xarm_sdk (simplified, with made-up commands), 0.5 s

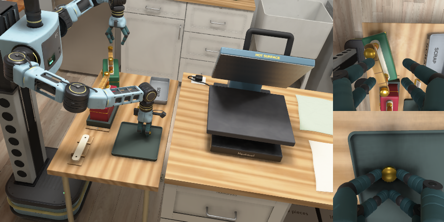R 577 -138 21, 0 0 -100, 1 -100 0, 19, tips 19 -16 131, 19 19 131, -19 6 127, -19 -6 127. L 353 270 254, 0 0 -100, 100 0 0, 44, tips 19 30 131, 19 -30 131, -19 -30 131, -19 30 131. Base. Camera 736 -1334 1090, -4 79 -61, 99 12 9
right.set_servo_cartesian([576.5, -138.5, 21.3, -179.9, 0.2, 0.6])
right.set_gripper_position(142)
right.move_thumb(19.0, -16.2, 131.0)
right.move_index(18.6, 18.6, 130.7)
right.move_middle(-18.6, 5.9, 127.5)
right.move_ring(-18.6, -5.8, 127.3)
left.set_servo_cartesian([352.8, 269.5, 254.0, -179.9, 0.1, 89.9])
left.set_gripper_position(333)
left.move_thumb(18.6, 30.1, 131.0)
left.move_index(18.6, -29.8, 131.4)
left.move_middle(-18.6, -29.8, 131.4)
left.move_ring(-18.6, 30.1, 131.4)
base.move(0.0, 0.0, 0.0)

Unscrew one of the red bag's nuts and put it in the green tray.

right.set_servo_cartesian([576.5, -138.5, 21.7, -179.9, 0.2, 0.6])
right.set_gripper_position(308)
right.move_thumb(19.0, -26.3, 131.1)
right.move_index(18.6, 29.6, 131.0)
right.move_middle(-18.6, 23.6, 130.7)
right.move_ring(-18.6, -23.5, 130.5)
left.set_servo_cartesian([352.9, 269.5, 253.9, -179.9, 0.1, 89.9])
left.move_thumb(18.6, 30.5, 131.5)
left.move_index(18.6, -29.7, 131.4)
left.move_middle(-18.6, -29.7, 131.4)
left.move_ring(-18.6, 31.0, 131.5)
base.move(-0.1, 0.0, 0.0)
